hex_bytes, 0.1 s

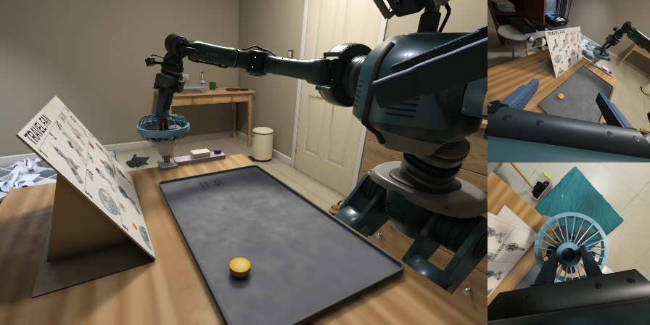R -267 164 897, -31 95 5, 15 0 99, 42. L 141 14 252, -74 44 52, 54 -9 84, 110. Base. Camera 362, 1 36 93, 100 -2 0

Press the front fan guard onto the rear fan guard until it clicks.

7FC7FF80C7FA80B8007F3800800800800800800000800800800
